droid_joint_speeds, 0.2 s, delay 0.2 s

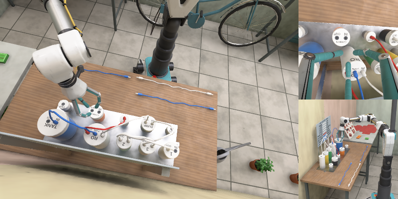R joints 114 75 -114 97 100 -77 -25, 562 -497 227, 15 15 -98, 69 70 21, 30, tips 0 -22 199, 19 10 200, -19 11 199. Torso joints 367. Base. Camera 808 -358 909, -36 17 -92, 13 98 13

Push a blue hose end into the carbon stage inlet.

[-0.16, -0.41, -0.08, 0.40, -0.17, -0.32, 0.50, 0.83, 0.000, 0.000, 0.000, 0.000, 0.000, 0.000, 0.000, 0.000, 0.000, 0.000, 0.000, 0.000, 0.00]
